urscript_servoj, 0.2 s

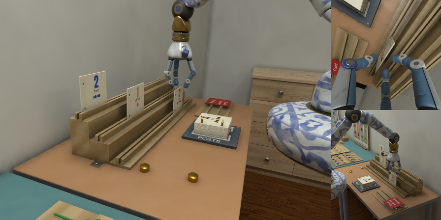R joints 23 36 13 94 -10 51 -6, 544 -116 124, 1 0 -100, 100 0 1, 38, tips 0 -31 147, 22 12 147, -22 13 147. Torso joints 498. Base. Camera 277 701 301, 34 -89 -31, -93 -37 5
servoj([0.4053, 0.6225, 0.2328, 1.6484, -0.1720, 0.8853, -0.1069])
rq_move(187)
set_thumb([0.000, -0.031, 0.147])
set_index([0.022, 0.012, 0.147])
set_middle([-0.022, 0.013, 0.147])
set_torso([0.498])
set_base([0.000, 0.000, 0.0000])

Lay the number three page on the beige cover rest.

servoj([0.4050, 0.6208, 0.2327, 1.6511, -0.1723, 0.8822, -0.1059])
rq_move(196)
set_thumb([0.000, -0.030, 0.146])
set_index([0.020, 0.011, 0.146])
set_middle([-0.020, 0.012, 0.146])
